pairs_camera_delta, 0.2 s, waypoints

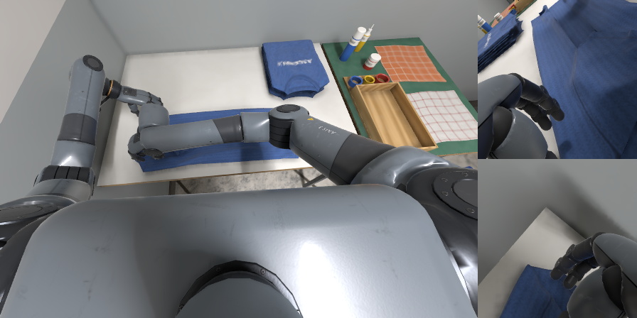R -331 -12 606, 1 36 93, -100 8 -3, 56, tips 16 11 123, 27 83 125, 6 83 124, -16 83 121. L -375 -191 684, 3 36 93, -98 19 -5, 56, tips 17 -11 124, 27 -83 125, 6 -83 125, -16 -83 121. Base. Head -3 69. Camera 630, 0 -36 -93

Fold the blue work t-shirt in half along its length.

R: position x=-31 y=+10 z=+21 rotation rx=+0.1 ry=-0.4 rz=+0.3 grip=+1 thumb thumb_x=+0 thumb_y=+0 thumb_z=+0 index index_x=+0 index_y=+0 index_z=+0 middle middle_x=+0 middle_y=+0 middle_z=+0 ring ring_x=+0 ring_y=+0 ring_z=+0 | L: position x=-13 y=+3 z=+16 rotation rx=+0.0 ry=+0.6 rz=+1.4 grip=+1 thumb thumb_x=-1 thumb_y=+0 thumb_z=+0 index index_x=+0 index_y=+0 index_z=+0 middle middle_x=+0 middle_y=+0 middle_z=+0 ring ring_x=+0 ring_y=+0 ring_z=+0 | base forward=+0 left=+0 turn_left=+0.0
